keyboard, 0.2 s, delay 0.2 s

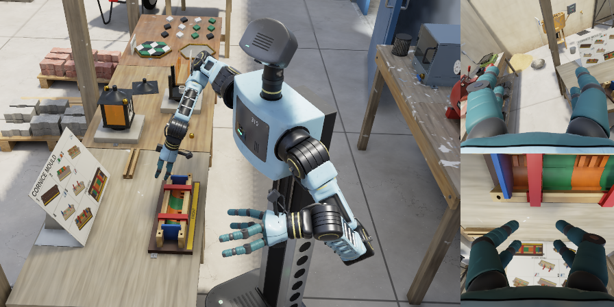R -236 1188 1395, -32 95 2, -1 2 -100, 55, tips 19 -35 131, 19 36 131, -19 36 131, -19 -36 131. L 25 789 713, -97 24 7, 14 33 93, 112, tips 19 66 131, 19 -66 131, -19 -66 131, -19 66 131. Base. Camera 1368, 2 62 79, 100 -3 0

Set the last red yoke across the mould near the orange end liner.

R> f1
